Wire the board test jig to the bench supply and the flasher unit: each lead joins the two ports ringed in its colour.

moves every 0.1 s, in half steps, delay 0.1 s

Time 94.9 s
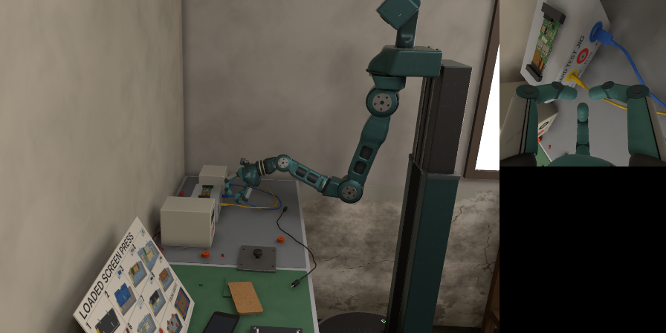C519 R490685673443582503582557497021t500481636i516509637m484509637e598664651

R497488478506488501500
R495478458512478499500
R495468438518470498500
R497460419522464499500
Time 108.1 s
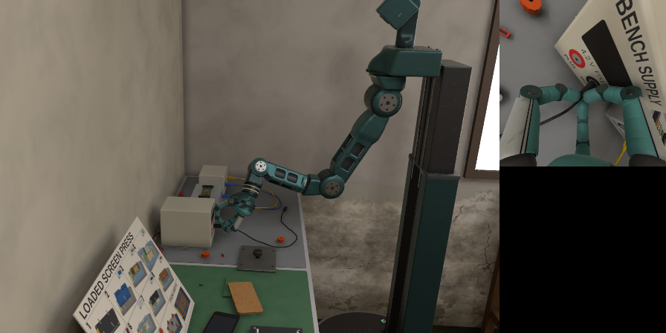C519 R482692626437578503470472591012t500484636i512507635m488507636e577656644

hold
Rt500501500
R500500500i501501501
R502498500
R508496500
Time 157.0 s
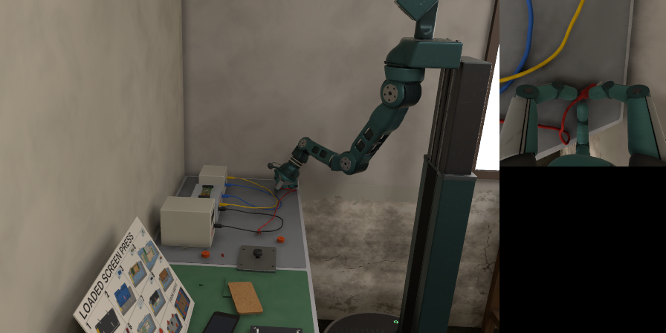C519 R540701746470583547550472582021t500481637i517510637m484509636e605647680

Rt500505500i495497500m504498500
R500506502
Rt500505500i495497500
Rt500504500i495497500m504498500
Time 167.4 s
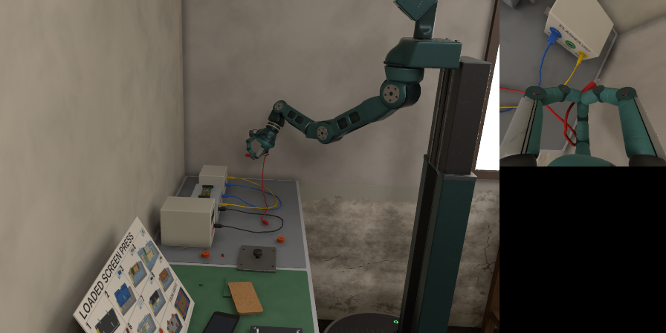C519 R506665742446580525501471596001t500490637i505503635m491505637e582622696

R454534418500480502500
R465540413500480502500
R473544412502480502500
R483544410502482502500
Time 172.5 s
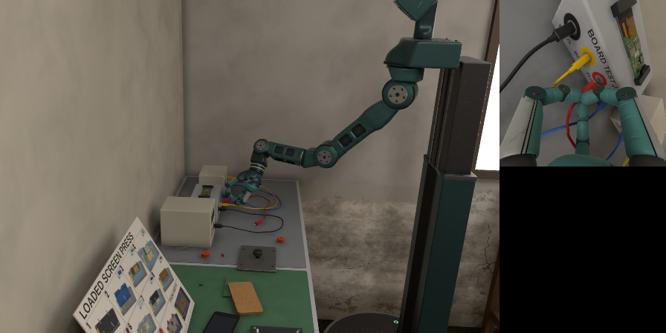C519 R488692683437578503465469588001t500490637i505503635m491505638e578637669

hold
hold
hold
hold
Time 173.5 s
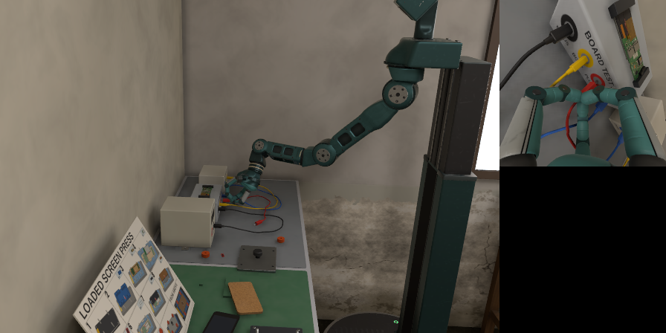C519 R486692683437578503465469588001t500490637i505503634m491505637e576635670

R485500499t500520482i479488478m525486473
R482498502t500521481i478488476m526485471
R480498502i479488477m526485472
R478500501
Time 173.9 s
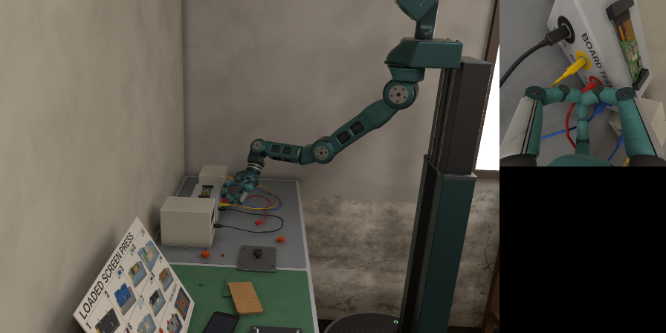C519 R485692683437578502465469588000t500490637i505503634m491505637e574633671

R480500500
hold
hold
R490498500
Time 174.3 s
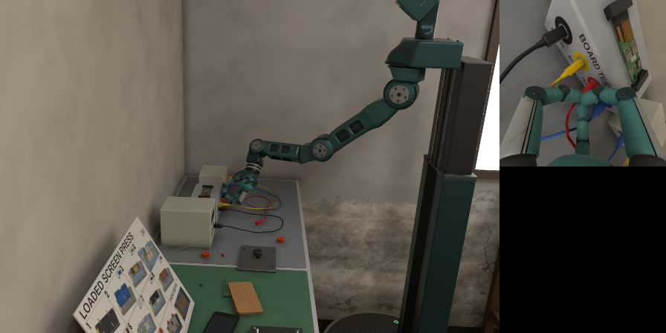C519 R484692684438578502465469588000t500490637i505503634m491505637e573631671

R498498498
R500498500
R502500500m525485472
Rt500515487i485491485m519489480
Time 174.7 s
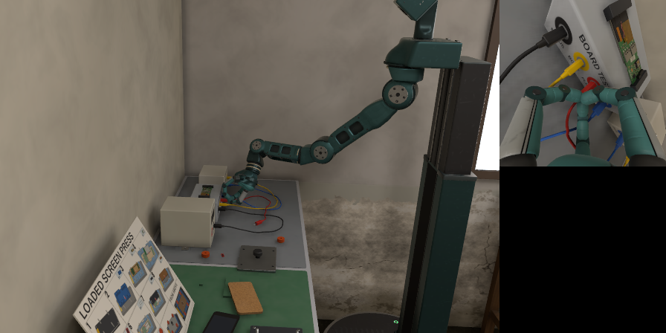C519 R484692683437578503465469588000t500490637i505503634m491505638e574633670

Rt500502495i499499496m505497492
Rt500492499i510506501m495503498
Rt500491500i511506502m493504499
Rt500491502m492505501
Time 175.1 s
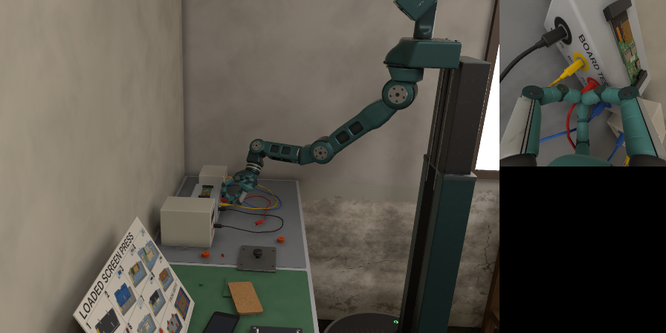C519 R484692683437577503465468588007t500487635i509505634m489506635e574633670

Rt500494501m493504501
Ri503502502m495503501
R500500500i503502502
R502500500m498501501
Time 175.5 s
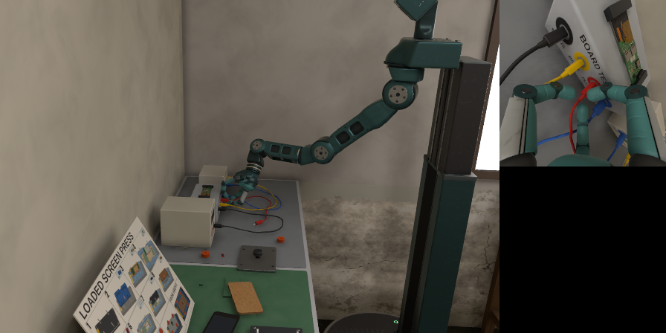C519 R485692683437577502465468588021t500480636i514508636m482510636e574633670

R504500499
R508496500t500500501i503502501m499500501
R512492499m500500501
R518480500t500501500i501500500
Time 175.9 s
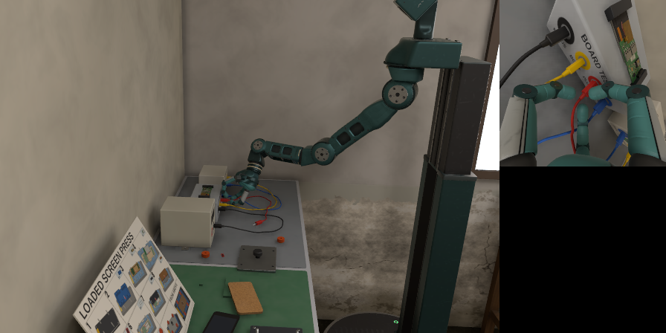C519 R486692683437577503465468588024t500480637i517510637m482510637e575634670

R522468499i499499500m501500501
R520468500t500501499
R516476501t500501500
R508486500t500501500m501499499
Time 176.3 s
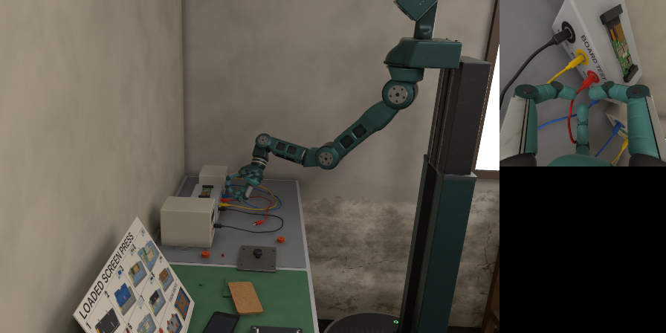C519 R490686683437578503465468588022t500480636i516509637m483510638e579638669

hold
hold
hold
hold
R500494500
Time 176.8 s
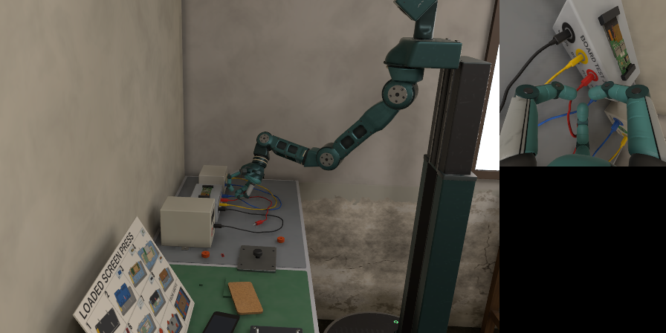C519 R490685683437578503465469588021t500481637i516509637m484509637e580639669

R500480500e500482500
R500464500e500464500
R500454500e500454500
R502452500e500456500
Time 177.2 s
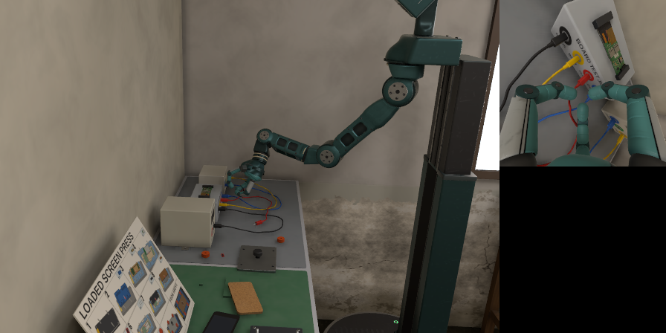C519 R490680683437577503465468588021t500481637i516509637m484509637e580635669

R502454500e500458500
R500468498e500458500
R500484498
hold
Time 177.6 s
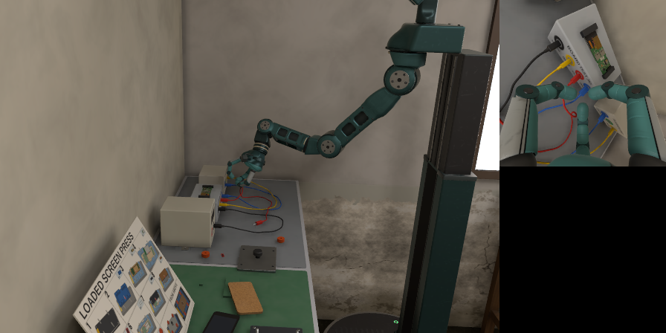C519 R491671683437578502465469588021t500481637i516509637m484509637e580626669

hold
hold
hold
R509506492500496500500
R521516483502490498500
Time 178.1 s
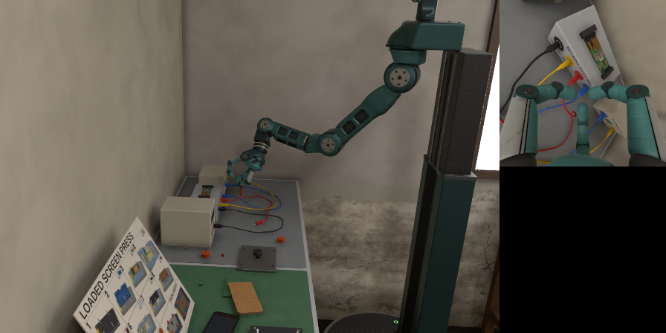C519 R491671683437578502465469588021t500481637i516509637m484509637e580625669

R538528467503480495500
R552536454503472495500
R562546448501468496500
R566550447501466496500
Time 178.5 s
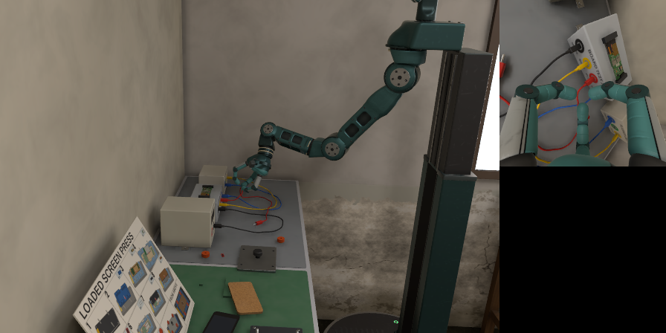C519 R498676676439579495453468582021t500481637i516509637m484509637e585629666

R564552447503464495500
R561550450503464497500
R554548456502466498500
R547542461500470498500
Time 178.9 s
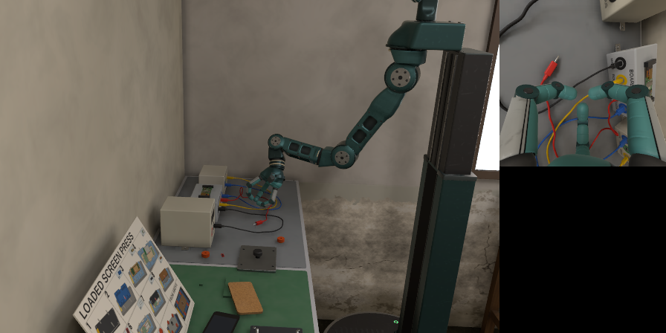C519 R512687665444581482432468566021t500481637i516509637m484509637e593635661

R533530474498478498500
R519518486500486500500
R509508494500494500500
R503504495
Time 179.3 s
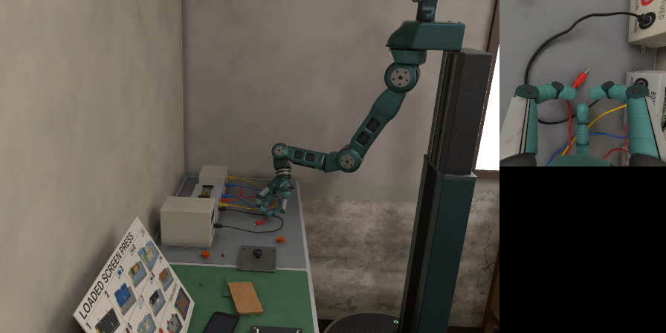C519 R520694659448581472422469554021t500481637i516509637m484509637e596637659

hold
hold
hold
R495512495499498496500
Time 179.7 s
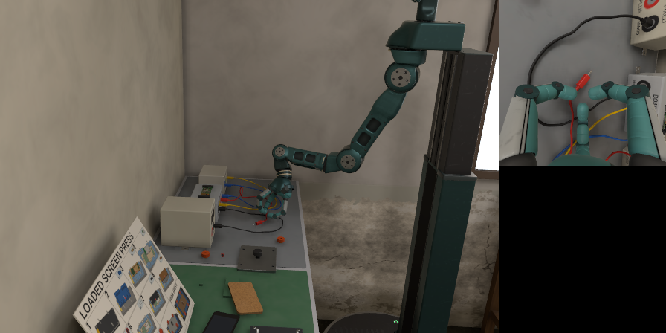C519 R520695658449581472421469553021t500481637i516509637m484509637e597637659

R490526490501498494500
R488530490501500494500
R490526494
R495518497
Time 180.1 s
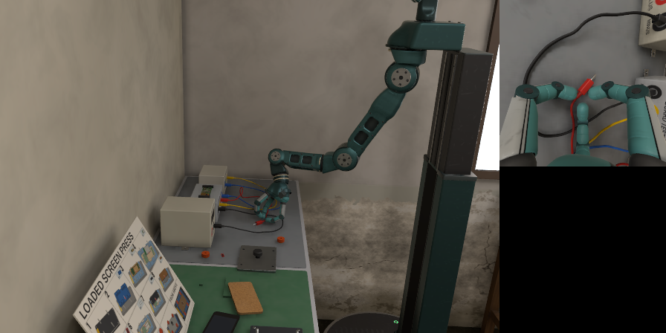C519 R518700656452583471420472553021t500481637i516509637m484509637e593636659

R500510500
hold
hold
hold
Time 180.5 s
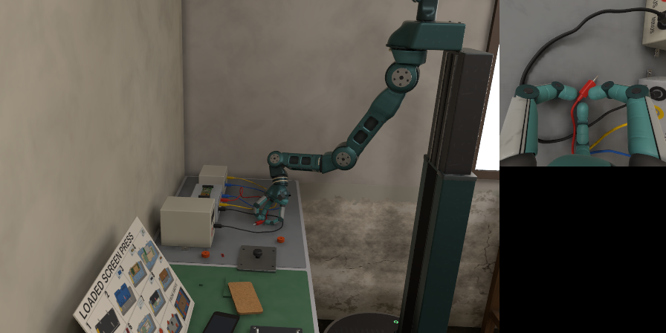C519 R518701656452583471420472553020t500481636i516509637m484509636e592635659

Rt500505500i495497499m504498500
R500504502
Rt500505500i495497500m504498500
Rt500504500i496498500m504498500
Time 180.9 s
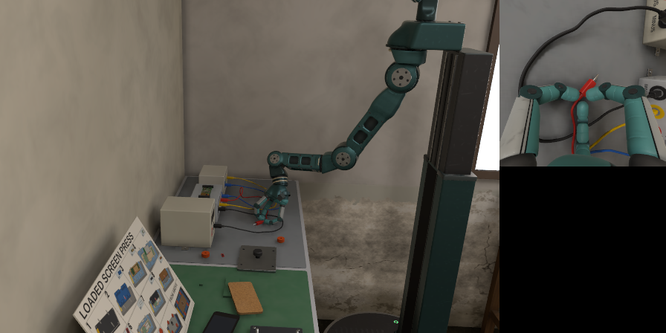C519 R518702657452583472420471553012t500486636i512507636m487508636e592635659

Rt500504500i496498500m504498500
Rt500502500i499500500m504498500
Rt500499499m504497500
Rt500502498i498499499m502499498
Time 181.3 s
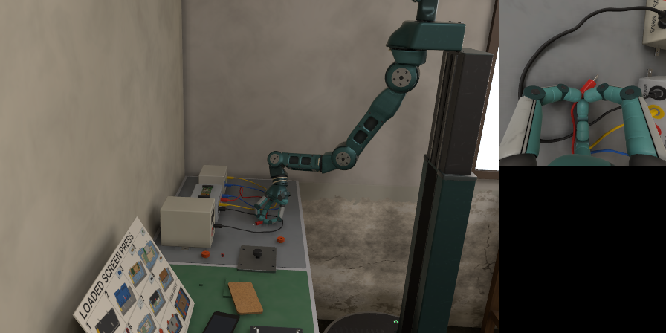C519 R518702656452583472420472553006t500489637i510506636m490506637e592635659

Rt500504497i495497497m504498496
Rt500504498
Rt500504498m505497496
Rt500505497i496498498
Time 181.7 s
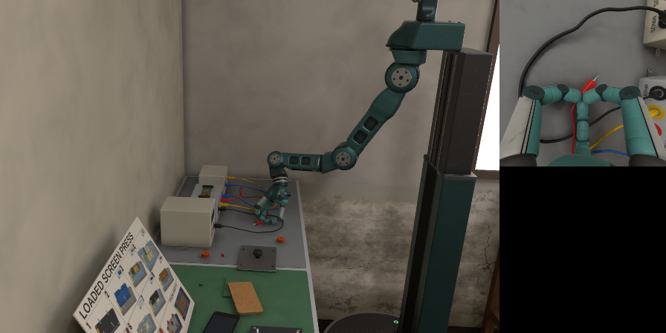C519 R518702656452583471420472553003t500489636i507504634m491505636e592635659

R502494500t500505497i497498498m506497495
R502486500t500506497i496498498m507496495
R502474502t500505497i498499499m506497496
R503468503i497499499
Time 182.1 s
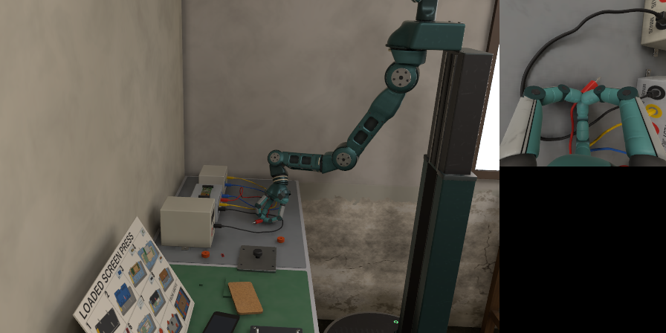C519 R518700656452583471420472553001t500490636i506503634m491505636e592635659

R505472503
R504480501
hold
hold
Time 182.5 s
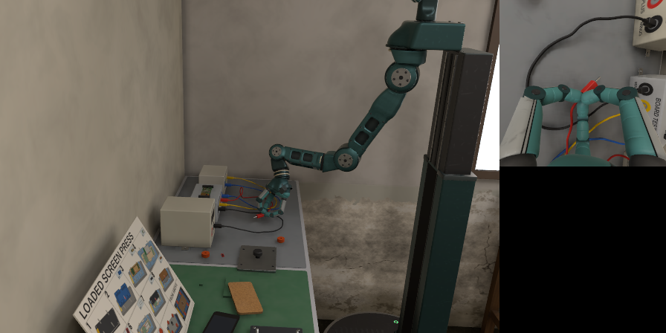C519 R519694657452583471420472553001t500490636i506503634m491505637e594636659

hold
R490490494500502500500
R479480486500506500500
R464468473498514498500
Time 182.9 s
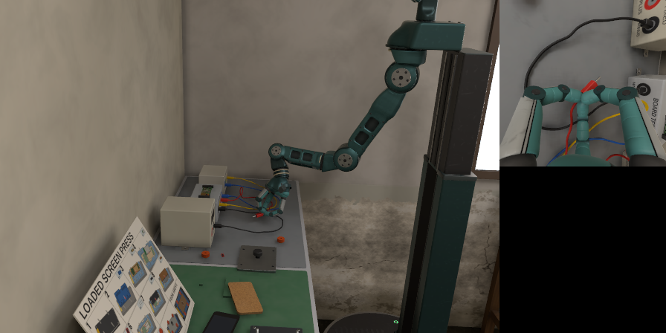C519 R518693656452583472421472554001t500490636i506503634m491505637e594636659

R452460459498520498500
R447456446496524499500
R445458436496526501500
R447470425496530501500
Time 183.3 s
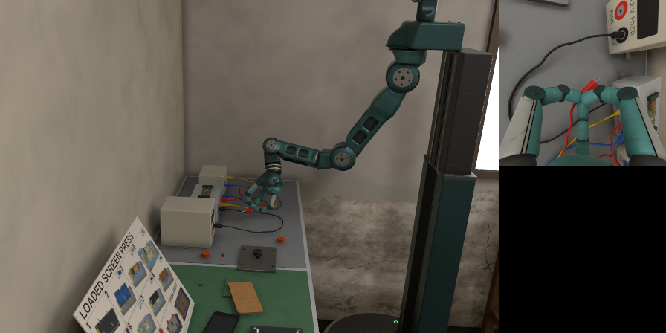C519 R507685647449583478430474566001t500490636i506503634m491505637e589634656

R450484419496532501500
R455500414496532501500t500505497i497498498m507496495
R461516412497532503500t500506496i496498497m508495494
R472532416498532502500t500507496i495497497
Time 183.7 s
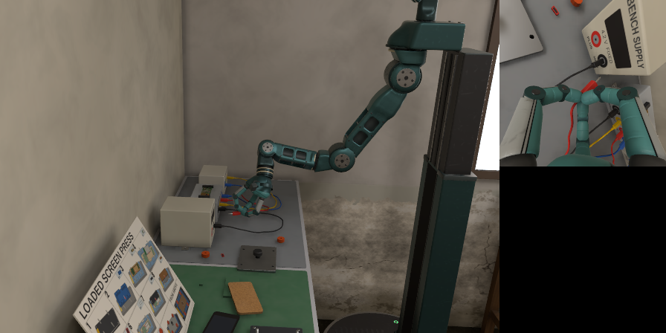C519 R497682629444582489447475581001t500490636i506503634m491505637e586633648

R480540425501530504500t500507495m509495493
R481538441501524504500i495497496
R481532459501516504500
R484520481500510502500
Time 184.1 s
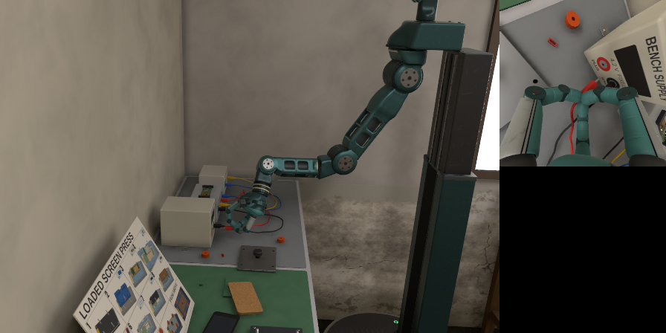C519 R492690615442581501465474590001t500490637i505503634m491505637e585632640

R487510495
R492502500t500506496i496498497m508495494
Rt500505497i497498498m507496495
R500500500
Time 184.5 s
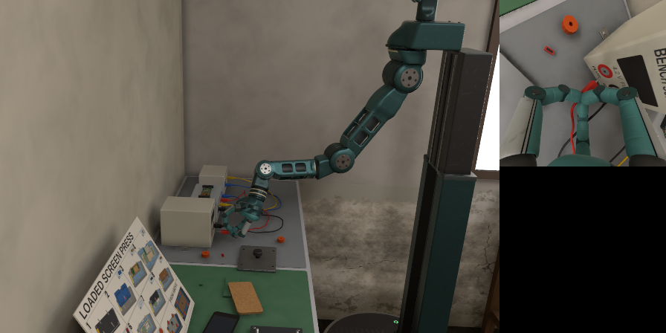C519 R489692613441581502468474591001t500490637i505503634m491505637e582630638

hold
hold
R494500499
R486502501500500498500
R480502500
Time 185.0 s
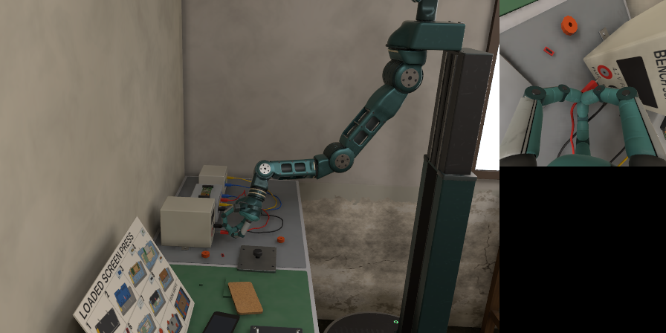C519 R488692613441581502468474591001t500490637i505503634m491505637e581630638

R480500500
R484500501
R490498502
R496498501
